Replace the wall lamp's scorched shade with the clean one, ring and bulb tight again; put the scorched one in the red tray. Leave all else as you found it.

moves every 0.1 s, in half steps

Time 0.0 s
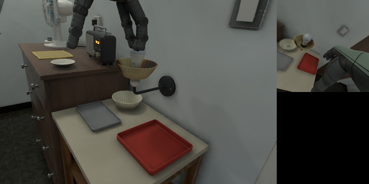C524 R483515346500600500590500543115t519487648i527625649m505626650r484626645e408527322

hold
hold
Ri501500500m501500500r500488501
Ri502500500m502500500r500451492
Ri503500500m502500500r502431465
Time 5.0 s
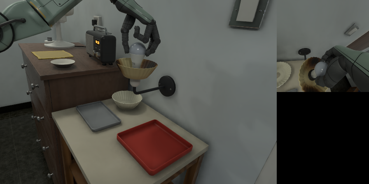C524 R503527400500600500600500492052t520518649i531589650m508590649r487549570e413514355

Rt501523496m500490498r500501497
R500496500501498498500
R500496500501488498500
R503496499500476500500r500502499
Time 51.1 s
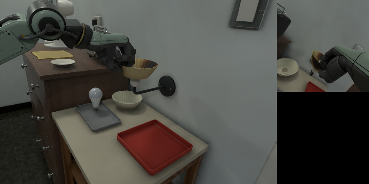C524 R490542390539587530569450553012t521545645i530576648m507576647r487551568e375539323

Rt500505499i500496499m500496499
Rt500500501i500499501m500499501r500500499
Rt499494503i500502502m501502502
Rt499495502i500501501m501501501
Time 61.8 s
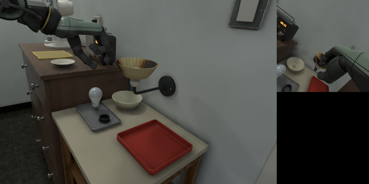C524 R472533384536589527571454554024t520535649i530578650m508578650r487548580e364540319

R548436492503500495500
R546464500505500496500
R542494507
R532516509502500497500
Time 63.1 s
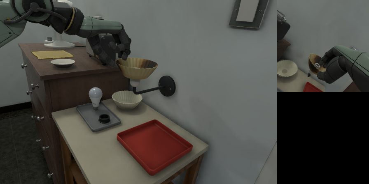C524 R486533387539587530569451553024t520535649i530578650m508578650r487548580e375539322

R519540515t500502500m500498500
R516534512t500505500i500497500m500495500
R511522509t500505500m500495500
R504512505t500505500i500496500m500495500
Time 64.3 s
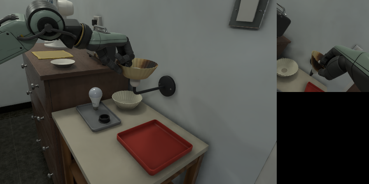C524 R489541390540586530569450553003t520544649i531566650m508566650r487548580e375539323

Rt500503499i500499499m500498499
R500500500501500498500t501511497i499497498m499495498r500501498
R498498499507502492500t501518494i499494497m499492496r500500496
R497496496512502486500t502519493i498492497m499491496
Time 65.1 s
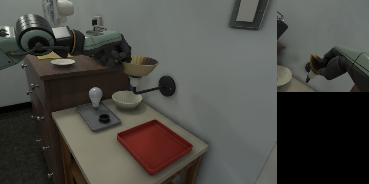C524 R489538390552576540560435546000t520547648i530566650m508565650r487548574e367540320

R500462500
R500462500r500501497
R500468500
R500478500t501516494r500501497
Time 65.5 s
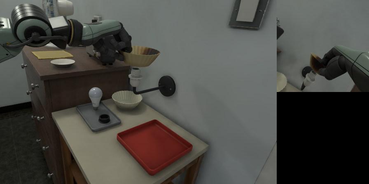C524 R489530390555572542557431544000t520547648i530566650m507565650r487550570e368540320

R500488500
hold
R500500500501500498500r500501499
hold
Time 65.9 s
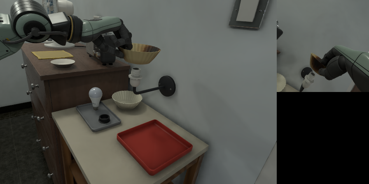C524 R489528390555572542557431544000t520547648i530566650m507565650r487551568e369540320

hold
R503478499500506504500
R508458493498514508500
R522462480497520510500
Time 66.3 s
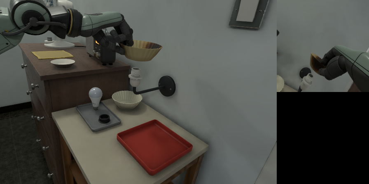C524 R490523389555574539561432541000t520547648i530566650m507565650r487551567e371540321

R536486468498524512500
R551520455498524512500
R557548447496524511500
R553566450496526511500
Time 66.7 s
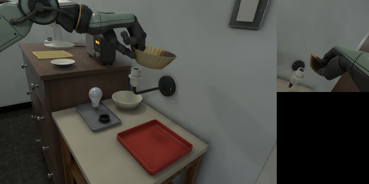C524 R501527379554580527574440531000t520547648i530566650m507565650r487551567e377538323

R547578457496526511500
R533590470495526513500
R519598483495526513500
R510602494496524511500
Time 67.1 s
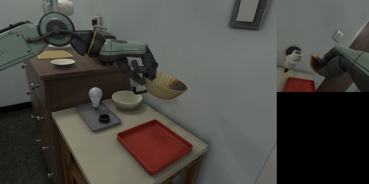C524 R508546372549586515584449517000t520547648i530566650m507565650r487551567e379538324

R504604497496524511500
R502604501496524511500
R502604501496522511500
R502604501496522511500
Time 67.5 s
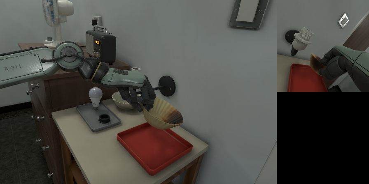C524 R509570371543590504590457502000t520547648i530566650m507565650r487551567e380538326

R501600503496522511500t501515495
R501584503496516507500
R499566502498508503500
R498546499
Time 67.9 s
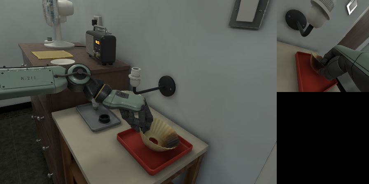C524 R509587371538592497592462493000t520547648i530565649m507565650r487551567e384536330

R500528500
R500522500
R500518500t501512496i499494498m500493497
R498512499t500504499i500498499m500498499
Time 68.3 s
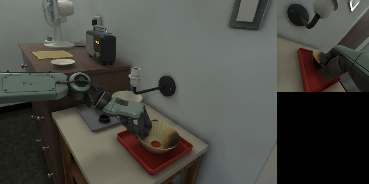C524 R509594371538593497592462492000t520546648i530565649m508564649r487551567e385536331

Rt500501500i500501500m500501500
R500500500t500500499
Rt500500499i500501500m500501500
Ri500501500m500501500
Rt500498500i500504500m500503500
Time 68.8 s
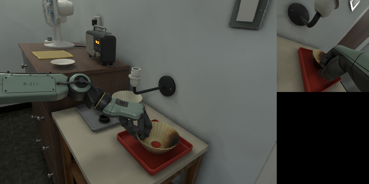C524 R509595371538593497592462492003t520544648i530566649m508566650r487551567e385536331

Rt500494500i500507500m500509500r500499504
Rt500490500i500510500m500511500r500497507
Rt500493500r500497508
Rr500499507
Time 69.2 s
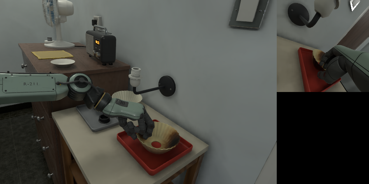C524 R509595371538593497592462492022t519535648i530576649m508577650r487548574e385536331

Rr500500505
hold
Rr500500502
hold
hold
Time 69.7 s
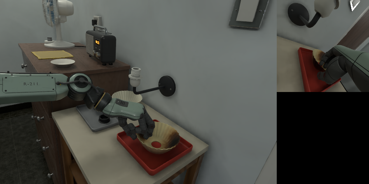C524 R509595371538593497592462492024t520534648i530577649m508578650r487548580e385536331

R490480501
R481458501500498500500
R472442505500490500500
R464440512500480500500
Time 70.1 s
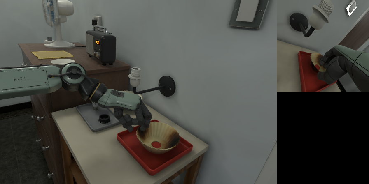C524 R505587372538593498592462495024t520534648i530577649m508578650r487548580e380537328

R450458527500472500500
R440480542500466500500
R434496557500460500500
R433502566500456500500
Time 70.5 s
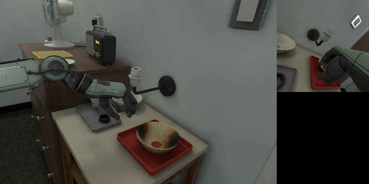C524 R491581382537593509590462523024t520534648i530577649m508578650r487548580e370540323

R439506571500454500500
R449506575502452501500
R461508577501452503500
R475506578502452501500
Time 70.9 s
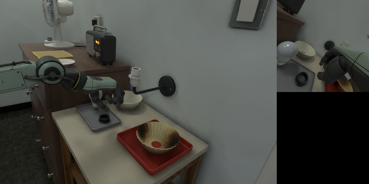C524 R480582399531593520576463553024t520534648i530577649m508578650r487548580e368540322

R488508578502454501500
R503508577502456501500
R520506575502456501500
R532506569502460501500
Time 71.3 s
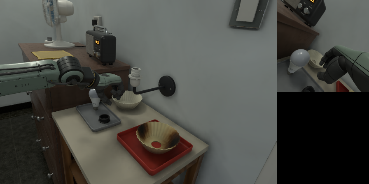C524 R480584414524593529558462573024t520534648i530577649m508578650r487548580e379538329

R532504553502470501500
R525502533502480501500
R514500517502490501500
R508500507502496501500
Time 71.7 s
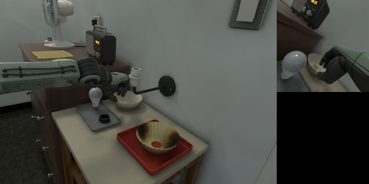C524 R485584423519593533545462581024t520534648i530577649m508578650r487548580e390533335

hold
R502500501
hold
hold
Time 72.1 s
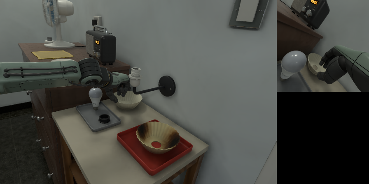C524 R485584423518592533545462581024t520534648i530577649m508578650r487548580e391533335

R502514505
R506530510
R510542515497500501500
R509544517t500501500m501499500
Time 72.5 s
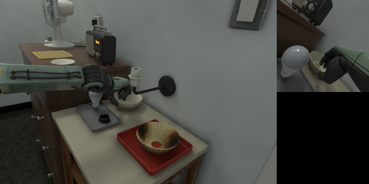C524 R487591426518593532545463581024t520534648i530577649m508578650r487548580e394531337

R506534515t500504500i501497500m501496500
R502524508m500495500
R503512504t500504500m500495500
Rt500503500i500497500m500495500
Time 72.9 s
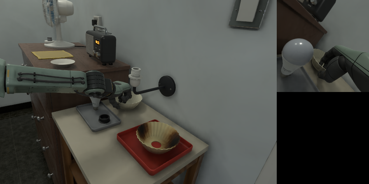C524 R487596427518593532545463581015t520539648i531574649m508572650r487548580e397529340

Rt500503500m500495500
Rt500503500i500497500m500495500
Rt500503500i500497500m500495500
Rt500503500i500497500m500495500
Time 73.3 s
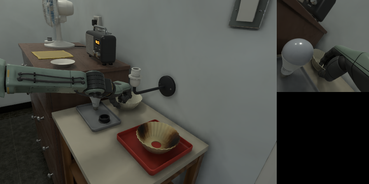C524 R488596427518593532545463581008t520542648i531571649m508567650r487548580e397529340

Rt500503501i500497501m500495500
Rt499504501i500496501m500500499
Rt500499500i500495500m500501499
Ri500493499
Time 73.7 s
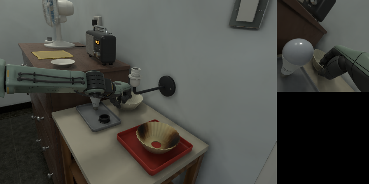C524 R487596427518593532545463581003t520543649i531566650m508565649r487548580e397529340

R500496500t501509497i499496498m499495499r500500499
R499474502t501516496i498495498m499493498r500500496
R499448502t501515496i499497498
R497424501504506497500t501514496i499495498m500493497r500500496
